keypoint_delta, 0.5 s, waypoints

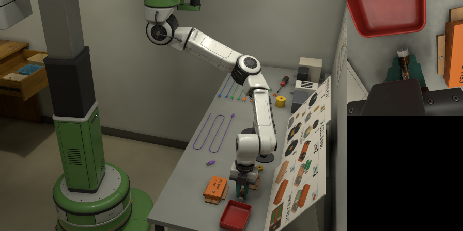R 246 990 1114, 0 100 -1, -94 1 35, 17. Base. Camera 1008, -1 50 87, 100 1 0

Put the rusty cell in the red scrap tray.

R492448477485500506516500494 B500500500
